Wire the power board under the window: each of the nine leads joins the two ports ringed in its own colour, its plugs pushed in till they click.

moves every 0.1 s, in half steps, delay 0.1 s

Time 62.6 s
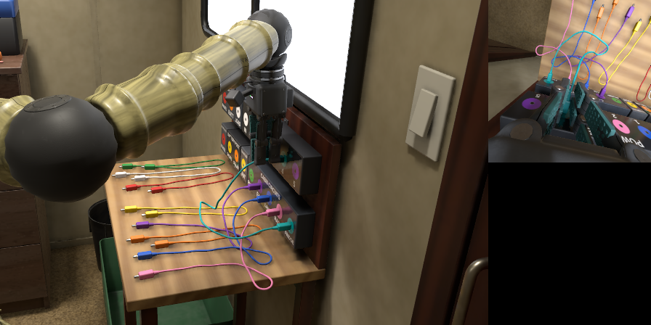C525 R515606478504600501468500595012e455564374

R518500507502502494500
R502502502500500500500
R502500502500500498500
hold
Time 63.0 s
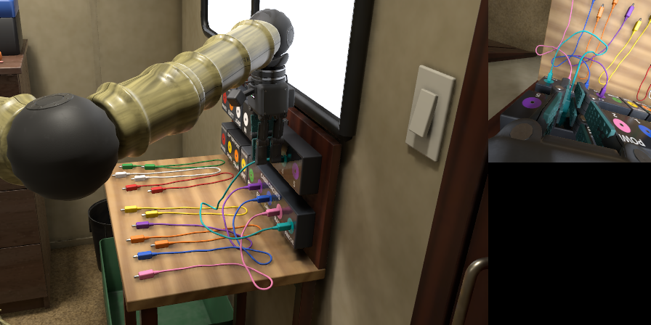C525 R515606478504600501468500595012e455564374

hold
hold
hold
R500500502502500496500
R498500502502500496514
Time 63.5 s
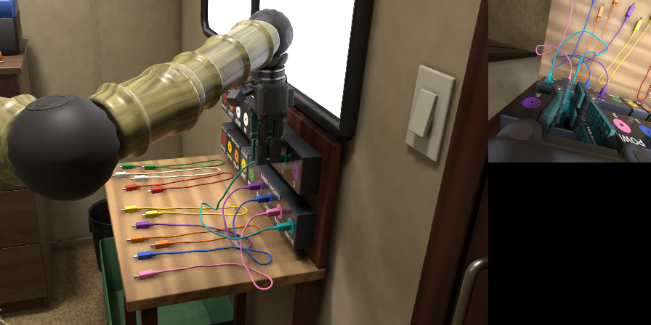C525 R515606478505600502469500595012e455564373

hold
hold
hold
R496498498
